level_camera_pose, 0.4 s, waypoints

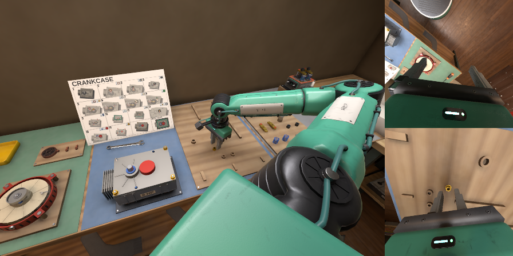R 106 562 508, 0 100 0, -58 0 81, 28. L -518 169 -49, 0 100 0, -66 0 -75, 110. Base. Head -49 42. Camera 598, 0 68 74, 100 0 0
R527641377500600500442500581028 L371542238500600500434500425110 B500500500 E500500

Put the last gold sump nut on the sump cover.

R525646376 E501500
